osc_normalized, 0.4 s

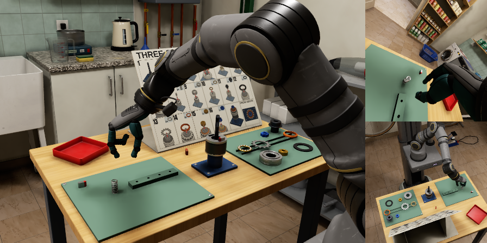R 525 169 82, 0 -1 -100, 49 87 -1, 14, tips 13 21 105, 13 58 105, 6 37 63. Base. Camera -108 461 422, 76 -54 -36, -57 -82 3

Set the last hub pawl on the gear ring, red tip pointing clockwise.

[0.215, 0.386, -0.176, 0.004, -0.002, 0.424, 0.64, 0.000, 0.000, 0.000, 0.000, 0.000, 0.000, 0.000, 0.000, 0.000, 0.000, 0.000, 0.000]
